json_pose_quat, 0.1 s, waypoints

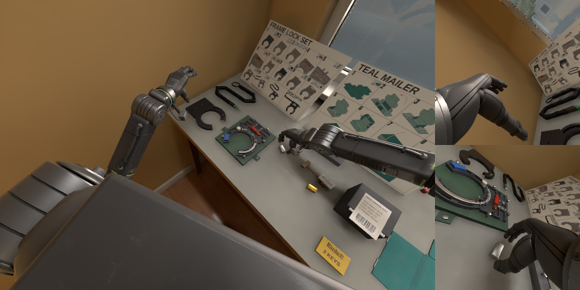R 548 -85 813, 0 0 -100, 78 62 0, 47, tips 13 10 105, 20 69 106, 5 69 105, -8 34 56, -18 33 50. L 520 311 997, 70 0 -71, -71 -1 -70, 81, tips 13 10 103, 18 -89 104, 3 -90 105, -11 -90 102, -24 -88 86. Base. Camera 117 29 1367, 49 22 -84, 40 -91 0
{"right": {"position": [0.548, -0.085, 0.813], "rotation": [0.000, 0.434, 0.901, 0.002], "gripper": 0.047, "thumb": [0.013, 0.010, 0.105], "index": [0.020, 0.069, 0.106], "middle": [0.005, 0.069, 0.105], "ring": [-0.008, 0.034, 0.056], "little": [-0.018, 0.033, 0.050]}, "left": {"position": [0.520, 0.311, 0.997], "rotation": [0.268, -0.656, 0.652, -0.270], "gripper": 0.081, "thumb": [0.013, 0.010, 0.103], "index": [0.018, -0.089, 0.104], "middle": [0.003, -0.090, 0.105], "ring": [-0.011, -0.090, 0.102], "little": [-0.024, -0.088, 0.086]}, "base": [0.000, 0.000, 0.000]}

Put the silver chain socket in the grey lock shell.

{"right": {"position": [0.546, -0.080, 0.800], "rotation": [0.001, 0.433, 0.901, 0.003], "gripper": 0.048, "thumb": [0.013, 0.009, 0.105], "index": [0.020, 0.070, 0.106], "middle": [0.005, 0.068, 0.105], "ring": [-0.009, 0.034, 0.056]}, "left": {"position": [0.521, 0.312, 0.997]}}
